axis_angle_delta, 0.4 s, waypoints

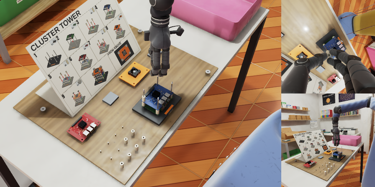R 596 -73 141, -18 17 -97, -91 35 23, 0, tips 0 -12 177, 15 13 179, -15 7 176. Camera -79 463 1088, 51 -35 -78, -57 -82 0

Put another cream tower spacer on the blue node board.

position: 0.0 0.0 -3.8; thumb: 0.0 0.4 -0.2; index: 0.0 -0.8 -0.3; middle: 0.0 0.1 0.0
